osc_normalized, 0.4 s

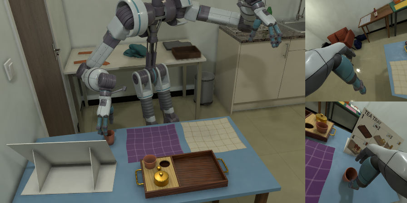R 327 -594 120, 0 0 -100, 64 -77 0, 85, tips 21 5 153, 30 111 155, 5 110 154. L 689 190 506, 0 0 -100, -100 0 0, 119, tips 22 14 152, 30 -130 154, 6 -130 154. Base. Camera 1432 -1080 944, -70 51 -50, 60 80 -4

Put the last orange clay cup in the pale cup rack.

[-0.004, 0.004, -0.100, 0.000, 0.000, 0.000, -0.43, 0.000, 0.000, 0.000, 0.000, 0.000, 0.000, 0.000, 0.000, 0.000, 0.000, 0.000, 0.000, 0.000, 0.000, 0.000, -1.00, 0.000, 0.000, 0.000, 0.000, 0.000, 0.000, 0.000, 0.000, 0.000, 0.000, 0.000, 0.000]
